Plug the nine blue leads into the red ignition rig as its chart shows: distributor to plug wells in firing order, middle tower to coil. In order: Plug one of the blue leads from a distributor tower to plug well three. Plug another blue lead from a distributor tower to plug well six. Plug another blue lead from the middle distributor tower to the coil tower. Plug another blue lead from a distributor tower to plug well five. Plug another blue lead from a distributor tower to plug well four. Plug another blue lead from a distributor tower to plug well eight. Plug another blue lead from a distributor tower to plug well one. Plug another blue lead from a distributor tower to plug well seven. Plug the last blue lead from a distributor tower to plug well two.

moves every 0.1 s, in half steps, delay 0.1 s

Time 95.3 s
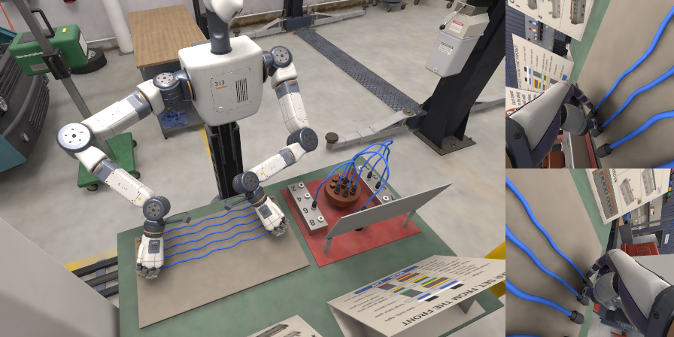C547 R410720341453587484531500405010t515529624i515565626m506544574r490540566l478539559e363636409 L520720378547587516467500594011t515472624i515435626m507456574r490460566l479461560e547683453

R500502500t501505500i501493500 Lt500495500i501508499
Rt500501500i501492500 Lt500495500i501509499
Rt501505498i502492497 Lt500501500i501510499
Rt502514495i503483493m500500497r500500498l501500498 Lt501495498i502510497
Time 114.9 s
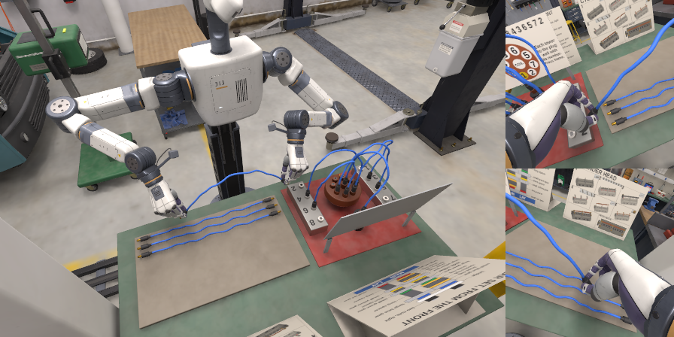C547 R440692380536593510528500404003t516534624i516560626m506545563r490543556l478542550e343631438 L527692414463592487466500594003t516466625i516441626m507455562r490457556l478458551e588684497

R587480519511504464500 L518482522486492535500
R592482514509502465500t500513496 L516484523486490535500
R596482511509502465500 L516486523486488535500
R599484510509504465500e545496425 L516486523486488533500
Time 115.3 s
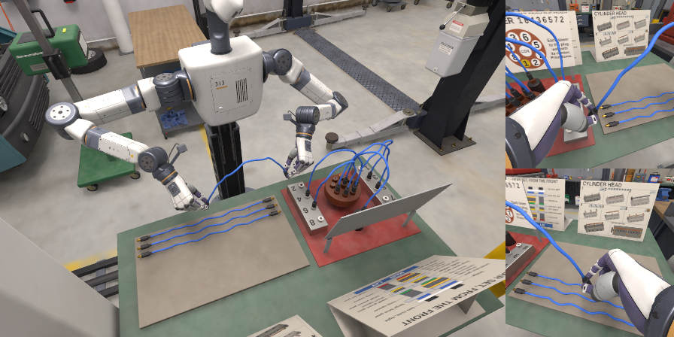C547 R459687384558580516526500403003t516534624i516560626m506545563r490543556l478542550e347631429 L530688418443579475460500592003t516466625i516441626m507455562r490457556l478458551e591683515

R605486508508504465500e556500420 L518488520485488531500
R609488505507504469500e564512418 L521490519487486528500
R610492501507504471500t500514496i502486496e574530419 L529490517486484526500
R610492495506504476500t500512496i502488496 L541488516488484519500
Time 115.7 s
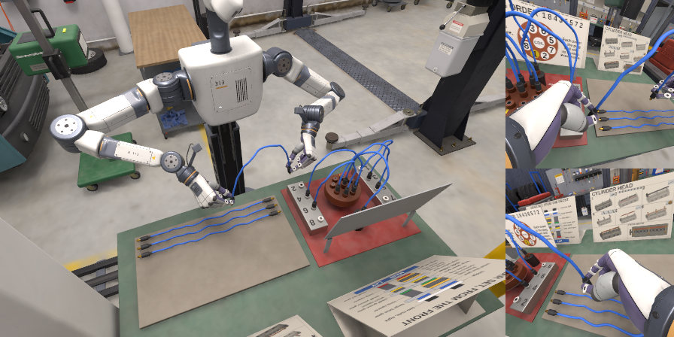C547 R481684386574564518524500403003t516534624i516560626m506545563r490543556l478542550e358632413 L534685422431562462452500587003t516466625i516441626m507455562r490457556l478458551e591680531

R611494488506504482500t501515495i503485495 L551490520491484515500
R610500480503504489500t502517494i503482493 L565490520494482510500
R609506476501504496500t502520493i503480492e606524438 L575492520499482502500e512440557
R609510474t503522492i504478491e612518445 L584494516500482500500e512438546
